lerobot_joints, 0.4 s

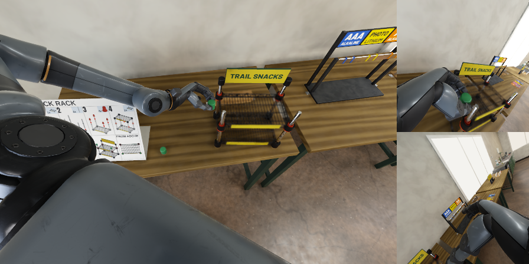R joints -14 37 47 131 80 -66 57, 470 -435 522, 53 76 -37, 82 -57 1, 96, tips 17 -13 122, 29 106 123, 6 107 125, -18 107 121. L joints 54 94 -98 116 -74 -21 -136, 505 198 296, 29 -77 -57, -94 -34 -2, 21, tips 17 -26 123, 25 -64 124, 6 -63 124, -14 -43 56. Torso joints 891. Base. Camera 111 33 781, 47 25 -85, 47 -88 0
{"right_j1.pos": -13.9, "right_j2.pos": 36.6, "right_j3.pos": 46.6, "right_j4.pos": 130.5, "right_j5.pos": 79.6, "right_j6.pos": -66.1, "right_j7.pos": 57.5, "right_grip.pos": 100, "right_thumb_x.pos": 16.8, "right_thumb_y.pos": -12.9, "right_thumb_z.pos": 121.9, "right_index_x.pos": 29.1, "right_index_y.pos": 106.2, "right_index_z.pos": 123.4, "right_middle_x.pos": 5.6, "right_middle_y.pos": 106.8, "right_middle_z.pos": 124.5, "right_ring_x.pos": -18.0, "right_ring_y.pos": 106.9, "right_ring_z.pos": 121.0, "left_j1.pos": 54.1, "left_j2.pos": 93.6, "left_j3.pos": -97.7, "left_j4.pos": 115.6, "left_j5.pos": -74.1, "left_j6.pos": -20.9, "left_j7.pos": -136.1, "left_grip.pos": 22, "left_thumb_x.pos": 16.5, "left_thumb_y.pos": -25.8, "left_thumb_z.pos": 123.5, "left_index_x.pos": 25.1, "left_index_y.pos": -64.0, "left_index_z.pos": 124.5, "left_middle_x.pos": 5.6, "left_middle_y.pos": -63.2, "left_middle_z.pos": 124.3, "left_ring_x.pos": -13.5, "left_ring_y.pos": -42.5, "left_ring_z.pos": 56.1, "t1.pos": 891.0, "forward.pos": 0.0, "left.pos": 0.0, "turn_left.pos": 0.0}

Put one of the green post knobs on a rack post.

{"right_j1.pos": -14.0, "right_j2.pos": 36.6, "right_j3.pos": 46.7, "right_j4.pos": 130.7, "right_j5.pos": 79.6, "right_j6.pos": -66.1, "right_j7.pos": 57.5, "right_grip.pos": 100, "right_thumb_x.pos": 16.9, "right_thumb_y.pos": -12.7, "right_thumb_z.pos": 122.2, "right_index_x.pos": 28.6, "right_index_y.pos": 105.7, "right_index_z.pos": 124.0, "right_middle_x.pos": 5.6, "right_middle_y.pos": 106.3, "right_middle_z.pos": 124.6, "right_ring_x.pos": -18.3, "right_ring_y.pos": 106.0, "right_ring_z.pos": 121.8, "left_j1.pos": 56.4, "left_j2.pos": 85.7, "left_j3.pos": -100.6, "left_j4.pos": 115.6, "left_j5.pos": -56.7, "left_j6.pos": -24.9, "left_j7.pos": -153.5, "left_grip.pos": 7, "left_thumb_x.pos": 18.8, "left_thumb_y.pos": -41.9, "left_thumb_z.pos": 119.1, "left_index_x.pos": 24.1, "left_index_y.pos": -55.6, "left_index_z.pos": 122.2, "left_middle_x.pos": 5.6, "left_middle_y.pos": -56.3, "left_middle_z.pos": 121.6, "left_ring_x.pos": -13.4, "left_ring_y.pos": -42.4, "left_ring_z.pos": 56.4, "t1.pos": 891.0, "forward.pos": 0.0, "left.pos": 0.0, "turn_left.pos": 0.0}
